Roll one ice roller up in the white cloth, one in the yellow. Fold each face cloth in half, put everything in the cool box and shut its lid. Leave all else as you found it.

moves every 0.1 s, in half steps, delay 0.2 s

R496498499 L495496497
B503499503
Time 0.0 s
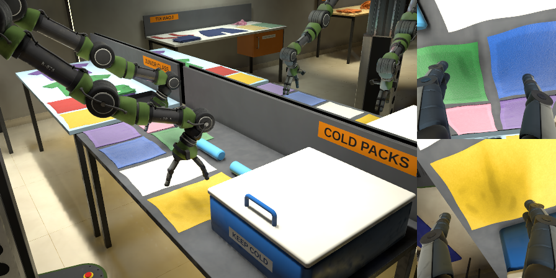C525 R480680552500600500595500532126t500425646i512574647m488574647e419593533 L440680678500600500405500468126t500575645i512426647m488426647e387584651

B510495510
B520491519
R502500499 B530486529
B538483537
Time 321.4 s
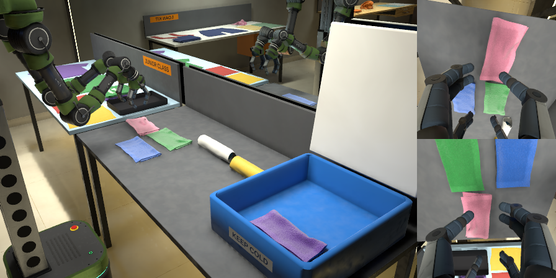C525 R407664719500600500420500440044t500469645i512530647m488530647e351647643 L387664746500600500580500560044t500531645i512470647m488470646e300646713

B500528500
B500524500
B500519500
B500515500
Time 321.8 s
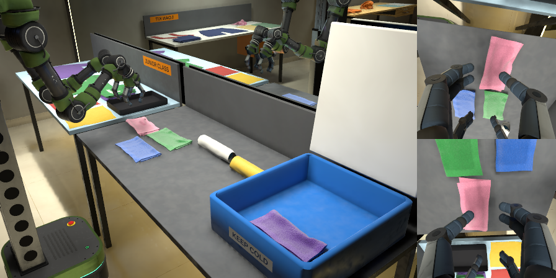C525 R400664730500600500420500440044t500469645i512530647m488530647e343647653 L380664756500600500580500560044t500531645i512470647m488470646e291646724

B500511500
B500507499
hold
hold
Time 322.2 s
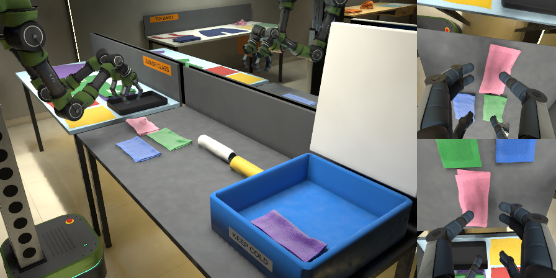C525 R396664734500600500420500440044t500469645i512530647m488530647e339647659 L376664761500600500580500560044t500531645i512470647m488470646e287646729

hold
R500508496501502498500 L504508498501502498500
R503520495502504497500 L508520498502502497500
R504532493503506495500 L513532499503504495500
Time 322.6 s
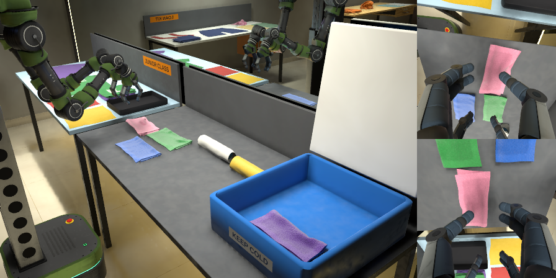C525 R396664734500600500420500440044t500469645i512530647m488530647e338647659 L376664761500600500580500560044t500531645i512470647m488470646e287646730

R505538492504506493500 L515538498504504493500
R506544490504508493500 L518544497504506493500
R506550490506508494500 L518548497506506494500
R508554491506508494500 L520552498506506494500
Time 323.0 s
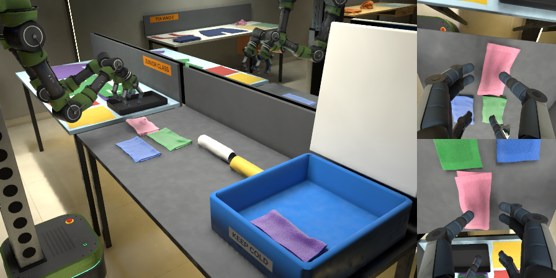C525 R397669733503600502418503442044t500469645i512530647m488530647e337648657 L379669761503600502581497558044t500531645i512470647m488471646e286647729

R508558491506508494500 L520556498504504493500
R508558491504508493500 L518560497504504493500
R505560492504506493500 L515560498504504493500
R504562493504506493500 L513562499504504493500
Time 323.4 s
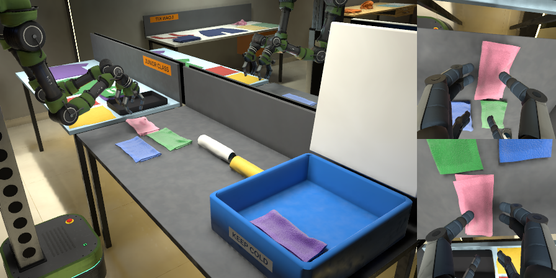C525 R399678732506600504416507446044t500469645i512530647m488530647e334649653 L382677761506600504583493556044t500531645i512470647m488471646e284647728

R504562493 L511562498503504495500
R503562495505504496500 L508562498
R502560497 L507560500502502497500
R499558497 L503558499
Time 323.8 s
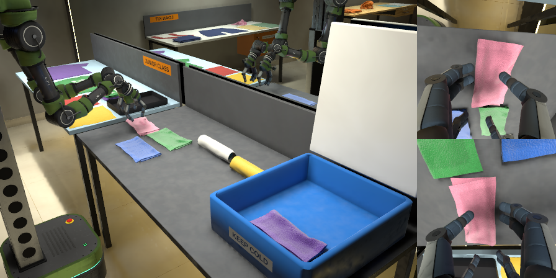C525 R400688731509599506415511449044t500469645i512530647m488530647e332650649 L385688761509599506584489554044t500531645i512470647m488471646e282648728

R499556497 L501556498
R499552497 L498552499
R498548499 L498548499
R498542499 L498544499
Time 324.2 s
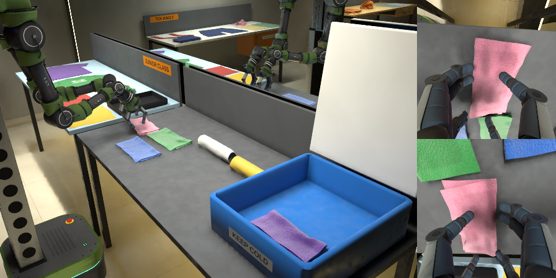C525 R400697731510599507414512450044t500469645i512530647m488530647e331651647 L386697761510599507584488553044t500531645i512470647m488471646e281648727

R498536499 L498536499
R498522499 L498524499
hold
hold
